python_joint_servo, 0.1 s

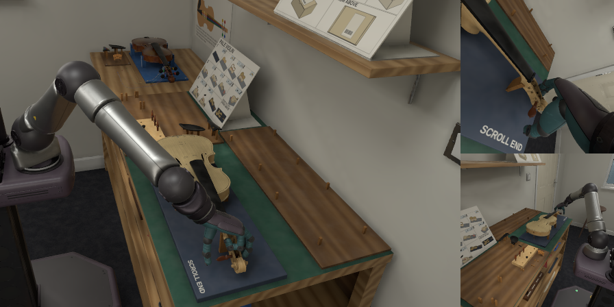R joints 59 48 -1 64 -140 -42 91, 472 -546 69, 0 -27 -96, 100 1 0, 77, tips 15 0 124, 24 93 125, 7 92 125, -10 40 66, -21 39 60. Torso joints 577. Base. Camera 169 -1175 775, 36 78 -52, 92 -37 8
arm.servo_j([1.026, 0.842, -0.025, 1.118, -2.448, -0.738, 1.580])
arm.gripper.move(0.077)
arm.move_thumb(0.015, 0.000, 0.124)
arm.move_index(0.024, 0.093, 0.125)
arm.move_middle(0.007, 0.092, 0.125)
arm.move_ring(-0.010, 0.040, 0.066)
arm.move_little(-0.021, 0.039, 0.060)
torso.move(0.577)
base.move(0.000, 0.000, 0.000)

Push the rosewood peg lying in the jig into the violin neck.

arm.servo_j([1.025, 0.843, -0.025, 1.116, -2.448, -0.738, 1.580])
arm.gripper.move(0.071)
arm.move_thumb(0.015, 0.004, 0.124)
arm.move_index(0.024, 0.089, 0.125)
arm.move_middle(0.007, 0.089, 0.125)
